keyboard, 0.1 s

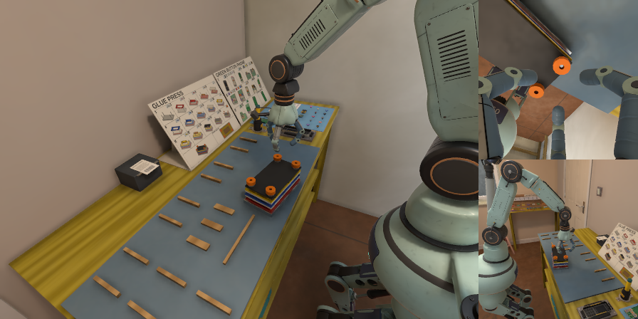R 122 417 671, 0 100 0, 44 0 90, 59, tips 0 -37 139, 32 19 139, -33 19 139. Base. Camera 575, -3 58 82, 100 5 0

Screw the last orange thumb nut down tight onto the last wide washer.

> d14 r12 s8
